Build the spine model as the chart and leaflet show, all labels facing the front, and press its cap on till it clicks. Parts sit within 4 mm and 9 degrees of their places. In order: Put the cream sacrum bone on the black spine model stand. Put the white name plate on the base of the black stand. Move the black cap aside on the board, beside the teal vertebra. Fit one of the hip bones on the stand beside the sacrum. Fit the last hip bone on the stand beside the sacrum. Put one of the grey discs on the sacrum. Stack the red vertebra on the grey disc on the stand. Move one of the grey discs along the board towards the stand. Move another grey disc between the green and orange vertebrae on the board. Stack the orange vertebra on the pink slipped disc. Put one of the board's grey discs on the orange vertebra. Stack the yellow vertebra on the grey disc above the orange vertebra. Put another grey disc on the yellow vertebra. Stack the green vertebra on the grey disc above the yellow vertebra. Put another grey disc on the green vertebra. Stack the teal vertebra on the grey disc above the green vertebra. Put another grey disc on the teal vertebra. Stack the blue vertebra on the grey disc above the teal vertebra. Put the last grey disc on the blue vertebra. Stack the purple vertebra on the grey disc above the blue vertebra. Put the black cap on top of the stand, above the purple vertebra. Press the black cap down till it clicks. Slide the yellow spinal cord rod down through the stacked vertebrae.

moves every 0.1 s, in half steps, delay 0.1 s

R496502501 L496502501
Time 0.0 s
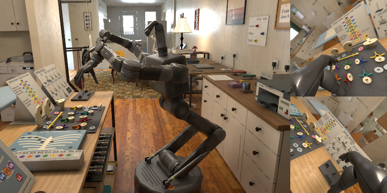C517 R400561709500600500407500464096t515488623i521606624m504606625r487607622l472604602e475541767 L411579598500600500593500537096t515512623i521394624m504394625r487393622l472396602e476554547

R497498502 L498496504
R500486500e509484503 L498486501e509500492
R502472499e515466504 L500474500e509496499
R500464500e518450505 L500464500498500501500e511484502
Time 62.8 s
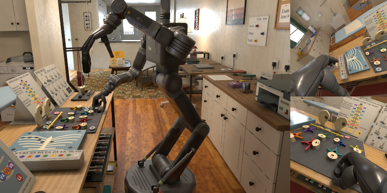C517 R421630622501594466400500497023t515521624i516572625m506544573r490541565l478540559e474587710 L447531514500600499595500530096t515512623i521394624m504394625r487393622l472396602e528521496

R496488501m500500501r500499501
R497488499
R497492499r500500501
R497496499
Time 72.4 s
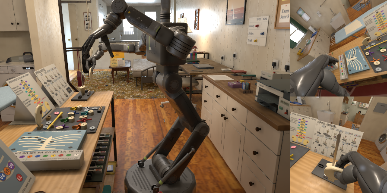C517 R383584742499590457400500502005t515537624i524556625m506556625r490543556l478542551e478543757 L447530515500600499595500530096t515512623i521394624m504394625r487393622l472396602e528521496

R423552544
R437556529
R443532523500502500500
R455516519
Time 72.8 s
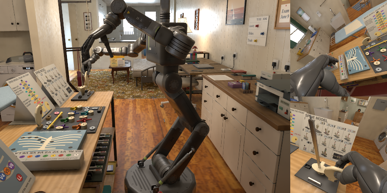C517 R372592749500590457400501501005t515537624i524556625m506556625r490543556l478542551e463548748 L446531515500600499595500530096t515512623i521394624m504394625r487393622l472396602e528521496

R472514512
R484514509
hold
hold
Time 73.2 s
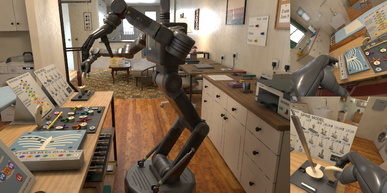C517 R368593751499591458400500502005t515537624i524556625m506556625r490543556l478542551e460548746 L447530515500600499595500530096t515512623i521394624m504394625r487393622l472396602e528521496

hold
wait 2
R495512506498500501500
R498516508
R504524509498500504500
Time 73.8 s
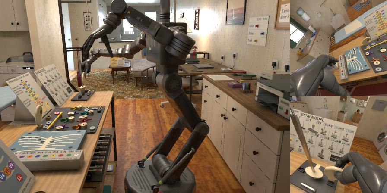C517 R369594751499590457400500502005t515537624i524556625m506556625r490543556l478542551e461549746 L447530515500600499595500530096t515512623i521394624m504394625r487393622l472396602e528521496

R507526510498500504500
R503522508497502502500
R496514505
R492516503498500501500
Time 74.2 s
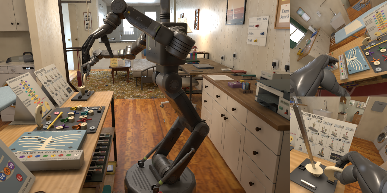C517 R371597752497590456400497502005t515537624i524556625m506556625r490543556l478542551e464551747 L447530515500600499595500530096t515512623i521394624m504394625r487393622l472396602e528521496

R491520504
R491520504
R491516504t502524490i497487495
R491512504e540492526
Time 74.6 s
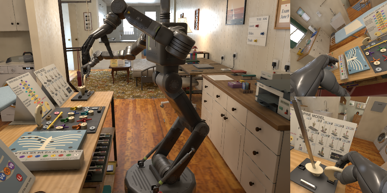C517 R371599752497590456400497502005t515537624i524556625m506556625r490543556l478542551e463552746 L447530515500600499595500530096t515512623i521394624m504394625r487393622l472396602e528521496

hold
hold
R492508503
hold
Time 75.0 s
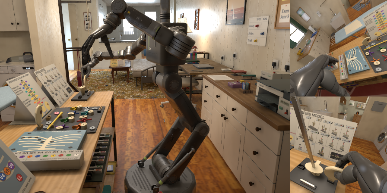C517 R371600752496590456400497502005t515537624i523556625m506556625r490543556l478542551e463551747 L447530515500600499595500530096t515512623i521394624m504394625r487393622l472396602e528521496

hold
R491510504
R492514506
R492522506
R491526504
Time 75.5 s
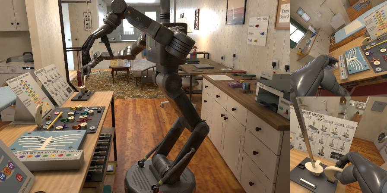C517 R371602752497590456400497502005t515537624i523556625m506556625r490543556l478542551e463552746 L447530515500600499595500530096t515512623i521394624m504394625r487393622l472396602e528521496

R491522504
hold
R492510503
hold
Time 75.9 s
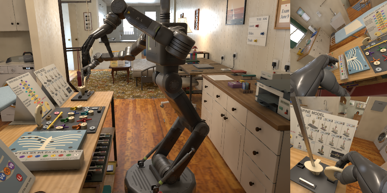C517 R371603752496590456400497502005t515537624i523556625m506556625r490543556l478542551e462553745 L447530515500600499595500530096t515512623i521394624m504394625r487393622l472396602e528521496

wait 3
R492508506
R491510508
R491510508
hold
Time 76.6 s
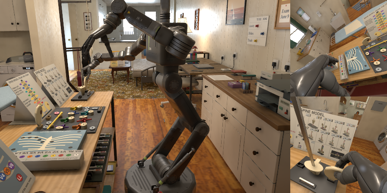C517 R371604752496590456400497502005t515537624i523556625m506556625r490543556l478542551e462553745 L447530515500600499595500530096t515512623i521394624m504394625r487393622l472396602e528521496

hold
Rt501521491i498487494m500489495
Rt501519492i498491496m499488493
Rt499503499i499507502m499484485r500500501
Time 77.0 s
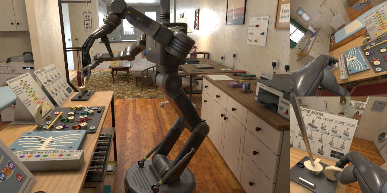C517 R371604752496590456400497502005t515537624i524556625m506556625r490543556l478542551e462553745 L447530515500600499595500530096t515512623i521394624m504394625r487393622l472396602e528521496

Rt499482503i496531503m498481469r500500503l500499501
Rt499465502i495542501m501486456r500499504l501497503
Rt499461498i495536498m501494463r500498505l501498507
Rt501470496i494522495m501501478r500498507l500499504
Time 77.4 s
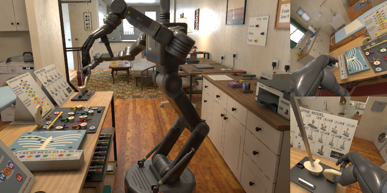C517 R371604752497590456400497502038t514512627i520590628m505541591r490542559l478540553e462553745 L446531515500600499595500530096t515512623i521394624m504394625r487393622l472396602e528521496

Rt502482496i497511496m501501493l500500503
Ri498506498m500500495r500499504l500500502
Rm500500495r500500502
Rt500499500
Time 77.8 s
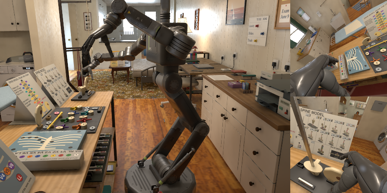C517 R371604752496590456400497502071t515488623i515606623m506543576r490540565l478540557e462553745 L447530515500600499595500530096t515512623i521394624m504394625r487393622l472396602e528521496

Rl500500501
hold
hold
R492502506l501500501
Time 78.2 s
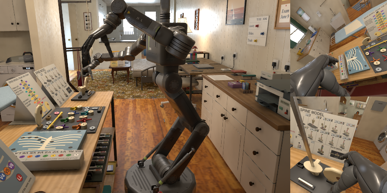C517 R371604752496590456400497502072t515488623i515606624m506544574r490540566l478540559e462553745 L447530515500600499595500530096t515512623i521394624m504394625r487393622l472396602e528521496

R491496504
R491472504
R491444501
R488412496504496499500
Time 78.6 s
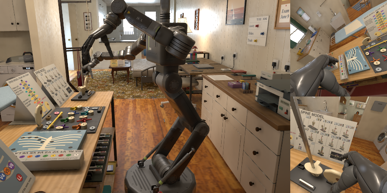C517 R371596752496590456400497502072t515488623i515606624m506544574r490540566l479540559e464550748 L447530515500600499595500530096t515512623i521394624m504394625r487393622l472396602e528521496

R483388483507488500500l500499500
R474376462511478502500
R472384442516468501500
R474406423520462501500
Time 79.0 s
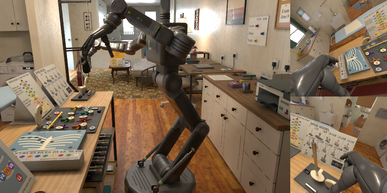C517 R369569742503594467402497483072t515488623i515606624m506544574r490540566l479539559e461540751 L447530515500600499595500530096t515512623i521394624m504394625r487393622l472396602e528521496

R472418410522460504500
R470436394522460507500
R472462386522460507500
R473496380521458510500
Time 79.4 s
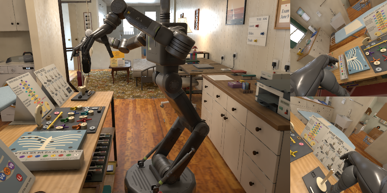C517 R365556719506599486412498453072t515488623i515606624m506544574r490540566l479539559e449538743 L447530515500600499595500530096t515512623i521394624m504394625r487393622l472396602e528521496

R473528380521458512500
R476558385519460514500
R477576394516462513500
R479578410514466513500e516528501
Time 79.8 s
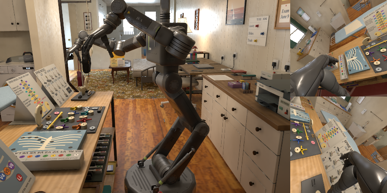C517 R362566697500600500428500431072t515488623i515606624m506544574r490540566l479539559e442544733 L447531515500600499595500530096t515512623i521394624m504394625r487393622l472396602e528521496

R481570423511472512500
R483552444507482510500
R485538461505488507500
R489522481501494504500
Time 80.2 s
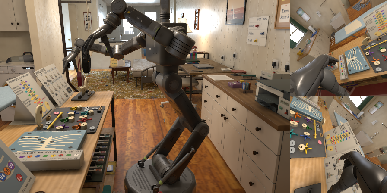C517 R360578684492600506440500420072t515488623i515606624m506544574r490540566l479539559e440549726 L447530515500600499595500530096t515512623i521394624m504394625r487393622l472396602e528521496

R490514490499498503500
hold
R491506501500500500500
hold
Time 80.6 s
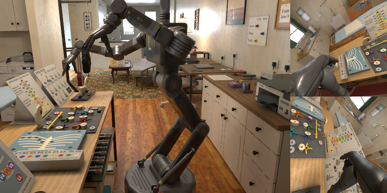C517 R360579683491599506441500419072t515488623i515606624m506544574r490540566l479539559e440550726 L447531515500600499595500530096t515512623i521394624m504394625r487393622l472396602e528521496

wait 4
R491504504
hold
hold
R490504502
hold
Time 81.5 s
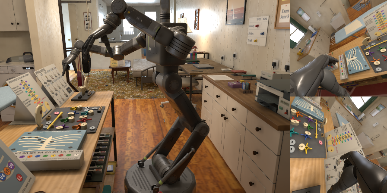C517 R360579683491599506441500419072t515488623i515606624m506544574r490540566l479539559e440549726 L447530515500600499595500530096t515512623i521394624m504394625r487393622l472396602e528521496

R491504501 B501501501
B506508507
B514519516
B522530526
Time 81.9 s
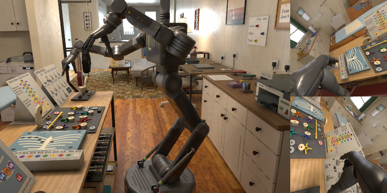C517 R357579677491599505443499418072t515488623i515606624m506544574r490540566l479539559e436549719 L448529511500600498595500532096t515512623i521394624m504394625r487393622l472396602e530521492

B528538534
B532545540
B534548542
B534548542
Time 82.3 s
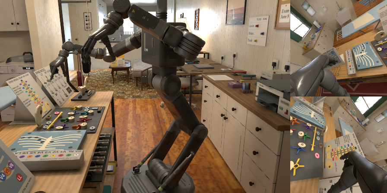C517 R346579633491599505453500412072t515488623i515606624m506544574r490540566l479539559e420549686 L455531478501600500590500543096t515512623i521394624m504394625r487393622l472396602e539521471

B532545539
B527539534
B521529526
B514519517
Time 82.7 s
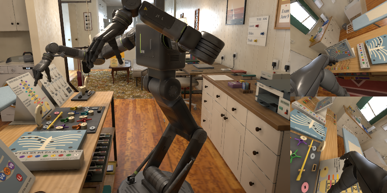C517 R341579597490599504462500408072t515488623i515606624m506544574r490540566l479539559e409549656 L465531453500600500586500552096t515512623i521394624m504394625r487393622l472396602e550521454

B505507507
hold
hold
R492504498
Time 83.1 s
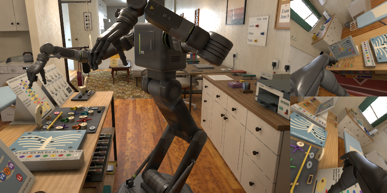C517 R341579591490599504463500407072t515488623i515606624m506544574r490540566l479539559e408549653 L468530450500600499585500553096t515512623i521394624m504394625r487393622l472396602e551521452

hold
hold
hold
R491504501
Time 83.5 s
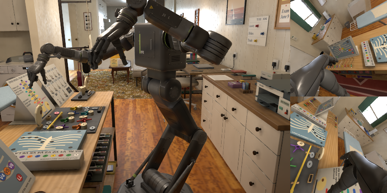C517 R341579590490599504463500407072t515488623i515606624m506544574r490540566l479539559e408550652 L467531449500600500584500554096t515512623i521394624m504394625r487393622l472396602e551521452

hold
hold
hold
R494508492500498500500 L495504496
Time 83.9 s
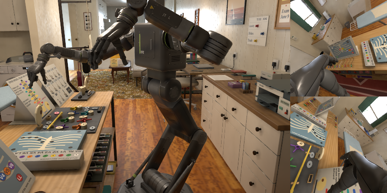C517 R341579591490599504463500407072t515488623i515606624m506544574r490540566l479539559e408550652 L468530450500600499584500554096t515512623i521394624m504394625r487393622l472396602e551521452

R495512482501496502500
R498522465502490506500
R498536445504482512500 L498500497500500500500
R502552423505470518500
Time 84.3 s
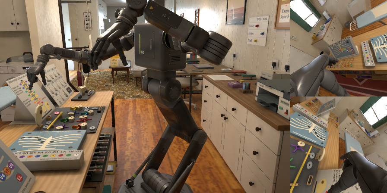C517 R342583584485599505471500404072t515488623i515606624m506544574r490540566l479539559e407552648 L468531450501600499584500554096t515512623i521394624m504394625r487393622l472396602e551521452

R505560409504462524500 L495500496
R504554414503464522500
R501548428501472519500
R496534449499482513500
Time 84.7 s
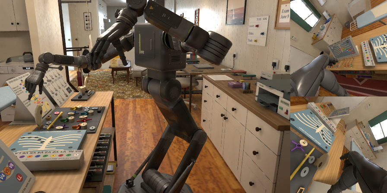C517 R344592568471596502494501400072t515488623i515606624m506544574r490540566l479539559e408557638 L468531450501600499584500554096t515512623i521394624m504394625r487393622l472396602e551521452

R494526467500488507500
R493514483 L496500498
R492510491498498501500
hold
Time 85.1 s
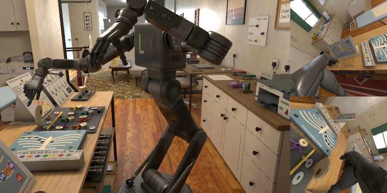C517 R344596562466594500501501400072t515488623i515606624m506544574r490540566l479539559e408558635 L468531450501600499584500554096t515512623i521394624m504394625r487393622l472396602e551521452

hold
hold
R494508499
R502514499
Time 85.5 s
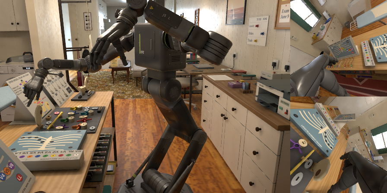C517 R344596562466594499502500400072t515488623i515606624m506544574r490540566l479539559e408558635 L468531450501600499584500554096t515512623i521394624m504394625r487393622l472396602e551521452

R513526498
R524536496500502500500
R519544496
R506544498
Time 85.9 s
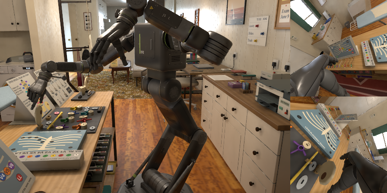C517 R350602561465594500501500400072t515488623i515606624m506544574r490540566l479539559e411562638 L468531450501600499584500554096t515512623i521394624m504394625r487393622l472396602e551521452

R497542499
R493540497t500502501i500497501
R492530498t500504501i500495501
R492518498t500505501i500495501
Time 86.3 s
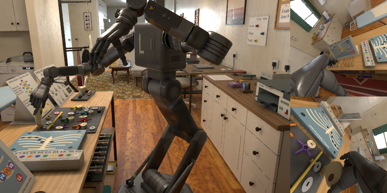C517 R351609561465594499501500400068t515490624i515602625m506544573r490540566l479539559e413564637 L468531450501600499584500554096t515512623i521394624m504394625r487393622l472396602e551521452

Rt500506501i500492501m500500501
Rt500506501i500493501
R490512500t500500501i500493500
R490512500i500495500
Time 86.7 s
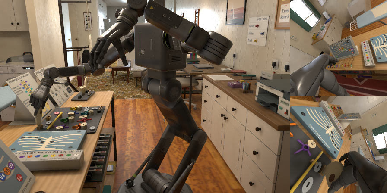C517 R351609561465594499501500400062t515492624i515594626m506544573r490540566l479539559e413564637 L468531450500600499584500554096t515512623i521394624m504394625r487393622l472396602e551521452

Rt500500501i499500500
Rt500506502i500497501m500500501r500500499
Rt500510502i500492501m500500498r500500497l500501498
Rt500512503i501488501m500500497l501500497
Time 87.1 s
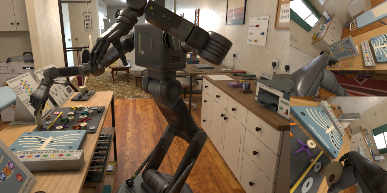C517 R351609561465594499501500400058t516495625i515592626m506544572r490540564l479539558e413564637 L468531450501600499584500554096t515512623i521394624m504394625r487393622l472396602e551521452

R491510501r500500497
R491500501t499509501i501489500m500500497r500500497l501501497
R490490502t498507501m500500497r500500497l501500498
R489470505t497505500m500500497r500500497l500500498
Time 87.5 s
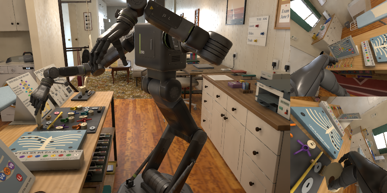C517 R351607561466594500501500400046t517503627i516584626m506544568r490540561l479540555e413564638 L468531450501600499584500554096t515512623i521394624m504394625r487393622l472396602e551521452

R492454510500502500500t497507500i500492500m500500497r500500497l500500498
R498466528502512499500t499507499i500494500m500500497l500500498
R500486549502526499500t500506498i500493499m500500497r500501497l500501498
R499498552500528500500t500491498i500497500m500500509r500500507l500499506
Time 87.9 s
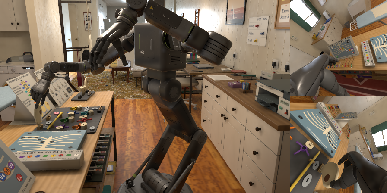C517 R351600567466594504492501400035t515511626i516576626m506544565r490540558l479540553e413562644 L468531450501600499584500554096t515512623i521394624m504394625r487393622l472396602e551521452

Rt500494499i500495500
R493504505499506498500t500500499i499496500
Rt500502500i500495500
Rt500503500i500495500
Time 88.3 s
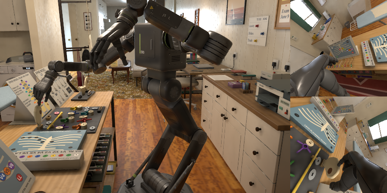C517 R352600571466594505484500401035t515507625i515571626m506543574r490540566l479539559e414562648 L468531450501600499584500554096t515512623i521394624m504394625r487393622l472396602e551521452

Rt500505500i500495500
Rt500504500i500495500
R494504499t500504500i500494500 L496502501500500500500
Rt500505500i500495500
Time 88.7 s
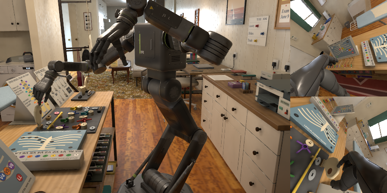C517 R352600571466594505484500401028t515512625i516565626m506543575r490540566l479539559e414562648 L468531450501600499584500554096t515512623i521394624m504394625r487393622l472396602e551521452

Rt500506500i500494500
Ri500494500
Rt499506500i500494500
Rt500507500i501494500
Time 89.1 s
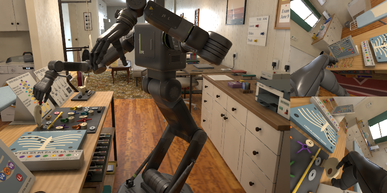C517 R352600571466594505484500401019t515517625i516559626m506544575r490540566l479539559e414562648 L468531450501600499584500554096t515512623i521394624m504394625r487393622l472396602e551521452

Rt500507500i501494500
Rt500507500i501494500
Rt500507499i501495499
Rt499507499
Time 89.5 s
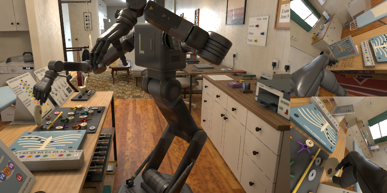C517 R352600571466594505484500401007t515526625i517552626m506544575r490540566l479539559e414562648 L468531450501600499584500553096t515512623i521394624m504394625r487393622l472396602e551521452

Rt500507500
R493504500t500505500
R494500499t500505500i499504501
R496494501t500506500
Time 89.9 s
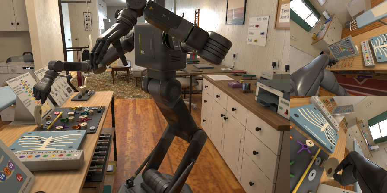C517 R352599571466594505484500401000t515533624i518546624m506544575r490540566l479539559e414562648 L468531450501600499584500554096t515512623i521394624m504394625r487393622l472396602e551521452

R497482499t500506500
R499472498t500506500
R500468500t500507499
R500470500t500506499
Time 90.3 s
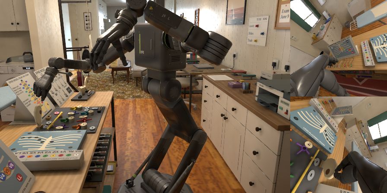C517 R353593571466594505484500401000t515537625i517548625m506544575r490540566l479539559e413561649 L468531450501600499584500554096t515512623i521394624m504394625r487393622l472396602e551521452

R497478499t501504499i500501500m500500499
R494488499
R494496499t501503499r500500499l500501500
hold
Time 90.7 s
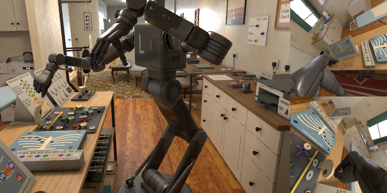C517 R354589571466594506484500401000t515537625i517548625m506544574r490540566l479539559e412559649 L468531450501600499584500554096t515512623i521394624m504394625r487393622l472396602e551521452

Rt501504499
Rm500500499l500500499
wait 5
Rt500504499
Rt500501500i499506502m500500502
Rt500488502i499520505m499500515
Rt500472502i500540503m499516538
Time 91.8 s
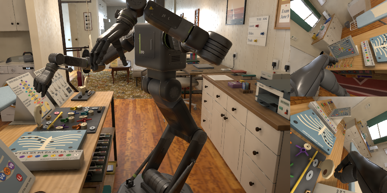C517 R354589571466594505484500401000t515535626i517554626m506543577r490540565l478539558e412559649 L468531450501600499584500554096t515512623i521394624m504394625r487393622l472396602e551521452

Rt501462500i503549499m499547548r500500501l501500501
Rt501464497i507539496m500559536
Rt500474496m501548515l500500501
Ri504510497
